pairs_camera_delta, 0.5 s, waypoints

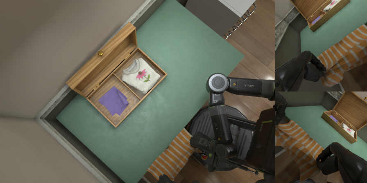R 301 283 1250, 2 29 96, -86 -48 16, 0, tips 17 36 123, 24 48 125, 6 42 124, -10 43 56, -22 42 51. L 150 457 1223, 6 21 98, 75 63 -18, 0, tips 10 -34 125, 23 -44 123, 6 -48 125, -10 -43 56, -22 -41 51. Base. Camera 2115, 0 -15 -99

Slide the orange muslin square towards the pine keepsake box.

R: position x=+10 y=+8 z=+1 rotation rx=-0.8 ry=+0.3 rz=-0.4 thumb thumb_x=+2 thumb_y=+31 thumb_z=-15 index index_x=-6 index_y=-16 index_z=-9 middle middle_x=-1 middle_y=-12 middle_z=-8 ring ring_x=+0 ring_y=+0 ring_z=+0 little little_x=+0 little_y=+0 little_z=+0 | L: position x=+9 y=+8 z=+1 rotation rx=-0.7 ry=+0.7 rz=-0.1 grip=+1 thumb thumb_x=+10 thumb_y=-40 thumb_z=-20 index index_x=-5 index_y=+14 index_z=-7 middle middle_x=-2 middle_y=+17 middle_z=-10 ring ring_x=+0 ring_y=+0 ring_z=+0 little little_x=+1 little_y=+1 little_z=+1
